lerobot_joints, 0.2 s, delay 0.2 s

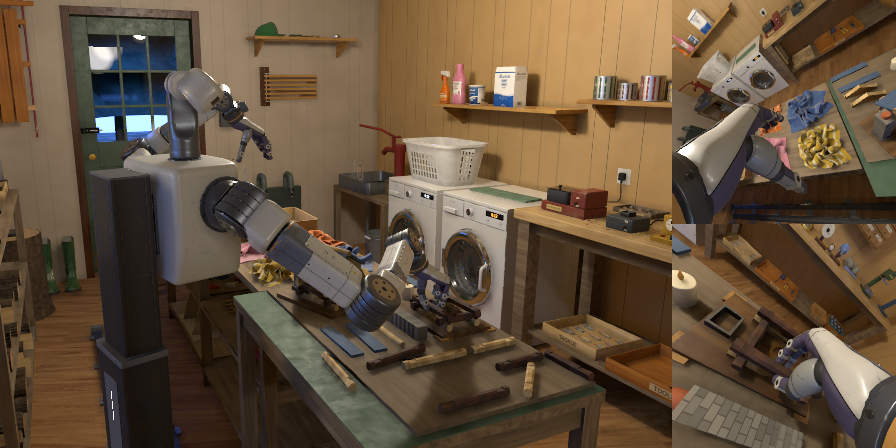R joints 41 39 -43 93 25 -76 51, 637 -269 70, 2 0 -100, 97 -26 2, 13, tips 15 31 124, 24 60 125, 6 60 125, -10 43 56, -22 42 51. L joints 107 76 -68 110 -94 93 -147, 480 380 436, 0 0 -100, -100 0 0, 96, tips 15 12 123, 21 -106 124, 4 -106 125, -13 -107 122, -28 -104 102. Torso joints 753. Base. Camera -593 -1330 685, 62 75 -23, 77 -64 0
{"right_j1.pos": 40.6, "right_j2.pos": 38.5, "right_j3.pos": -43.0, "right_j4.pos": 93.0, "right_j5.pos": 24.6, "right_j6.pos": -75.5, "right_j7.pos": 51.3, "right_grip.pos": 14, "right_thumb_x.pos": 15.1, "right_thumb_y.pos": 31.4, "right_thumb_z.pos": 123.8, "right_index_x.pos": 23.9, "right_index_y.pos": 59.6, "right_index_z.pos": 125.2, "right_middle_x.pos": 6.0, "right_middle_y.pos": 59.8, "right_middle_z.pos": 125.3, "right_ring_x.pos": -10.2, "right_ring_y.pos": 42.6, "right_ring_z.pos": 55.9, "right_little_x.pos": -21.6, "right_little_y.pos": 41.5, "right_little_z.pos": 51.1, "left_j1.pos": 106.6, "left_j2.pos": 76.3, "left_j3.pos": -68.3, "left_j4.pos": 110.0, "left_j5.pos": -93.8, "left_j6.pos": 93.3, "left_j7.pos": -147.2, "left_grip.pos": 100, "left_thumb_x.pos": 15.1, "left_thumb_y.pos": 12.0, "left_thumb_z.pos": 123.1, "left_index_x.pos": 21.1, "left_index_y.pos": -105.6, "left_index_z.pos": 124.2, "left_middle_x.pos": 4.0, "left_middle_y.pos": -106.2, "left_middle_z.pos": 125.3, "left_ring_x.pos": -12.6, "left_ring_y.pos": -106.9, "left_ring_z.pos": 121.5, "left_little_x.pos": -28.2, "left_little_y.pos": -104.4, "left_little_z.pos": 102.2, "t1.pos": 753.3, "forward.pos": 0.0, "left.pos": 0.0, "turn_left.pos": 0.0}

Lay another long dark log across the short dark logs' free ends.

{"right_j1.pos": 40.6, "right_j2.pos": 38.5, "right_j3.pos": -43.0, "right_j4.pos": 93.0, "right_j5.pos": 24.6, "right_j6.pos": -75.5, "right_j7.pos": 51.3, "right_grip.pos": 41, "right_thumb_x.pos": 15.0, "right_thumb_y.pos": 15.1, "right_thumb_z.pos": 123.9, "right_index_x.pos": 23.9, "right_index_y.pos": 76.9, "right_index_z.pos": 125.4, "right_middle_x.pos": 5.7, "right_middle_y.pos": 77.3, "right_middle_z.pos": 125.5, "right_ring_x.pos": -10.0, "right_ring_y.pos": 40.9, "right_ring_z.pos": 58.5, "right_little_x.pos": -21.1, "right_little_y.pos": 39.5, "right_little_z.pos": 53.0, "left_j1.pos": 106.6, "left_j2.pos": 76.3, "left_j3.pos": -68.3, "left_j4.pos": 110.0, "left_j5.pos": -93.8, "left_j6.pos": 93.3, "left_j7.pos": -147.2, "left_grip.pos": 100, "left_thumb_x.pos": 15.0, "left_thumb_y.pos": 12.0, "left_thumb_z.pos": 123.1, "left_index_x.pos": 21.1, "left_index_y.pos": -105.6, "left_index_z.pos": 124.2, "left_middle_x.pos": 4.0, "left_middle_y.pos": -106.2, "left_middle_z.pos": 125.3, "left_ring_x.pos": -12.6, "left_ring_y.pos": -106.9, "left_ring_z.pos": 121.5, "left_little_x.pos": -28.2, "left_little_y.pos": -104.4, "left_little_z.pos": 102.2, "t1.pos": 753.3, "forward.pos": 0.0, "left.pos": 0.1, "turn_left.pos": 0.0}
